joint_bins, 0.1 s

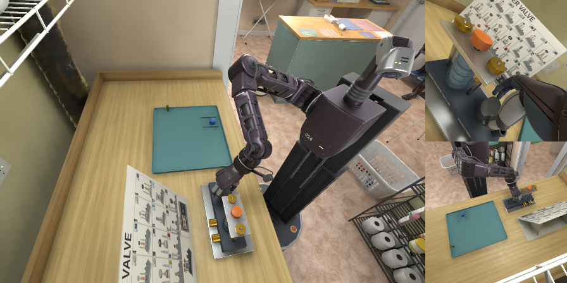R joints 117 21 -122 107 68 -63 99, 533 -24 94, 0 0 -100, 100 -9 0, 44, tips 12 11 104, 20 67 105, 5 67 105, -8 34 52, -18 33 47. Torso joints 752. Base. Camera 784 187 723, -41 -51 -76, -84 54 9

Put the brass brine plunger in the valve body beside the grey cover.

129 129 129 128 130 128 126 138 128 128 128 128 128 128 128 128 128 128 128 128 128 128 128 128 128 128 128
